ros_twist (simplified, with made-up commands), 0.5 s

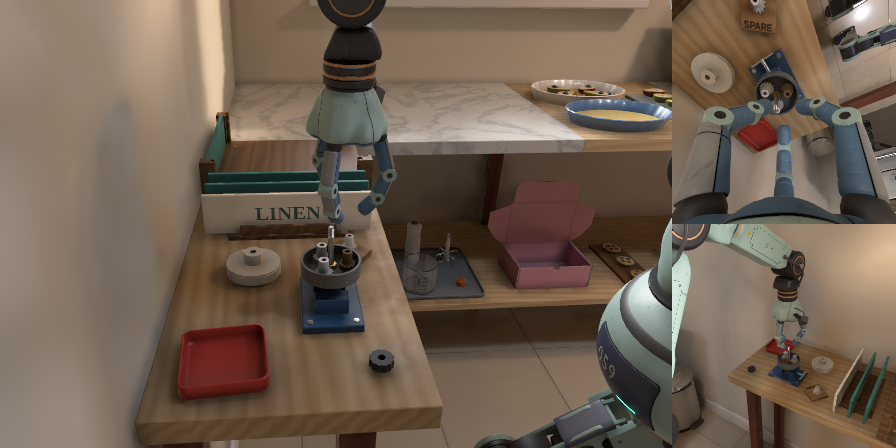R 435 -47 154, 1 -1 -100, -52 85 -1, 32, tips 0 -24 146, 21 12 146, -21 12 147. Base. Camera 501 572 456, -8 -88 -47, -100 8 1

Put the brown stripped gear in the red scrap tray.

twist: {linear: {x: -0.009, y: 0.004, z: -0.025}, angular: {x: 0.01, y: 0.00, z: -0.01}}
gripper: {position: 0.031}
thumb: {thumb_x: 0.000, thumb_y: 0.000, thumb_z: 0.000}
index: {index_x: 0.000, index_y: 0.000, index_z: 0.000}
middle: {middle_x: 0.000, middle_y: 0.000, middle_z: 0.000}
cmd_vel: {linear: {x: 0.000, y: 0.000}, angular: {z: 0.000}}
